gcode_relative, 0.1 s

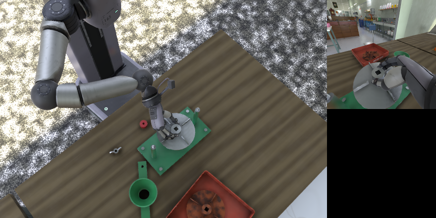R 579 -159 131, 64 34 -69, 46 -89 -1, 27, tips 12 21 104, 20 59 105, 6 61 105, -8 36 47. Base. Camera 771 -437 1139, -25 28 -93, 74 67 0

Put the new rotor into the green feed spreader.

G91 G1 X-0.2 Y0.1 Z-5.9 A0.0 B0.0 C0.0 S11.7
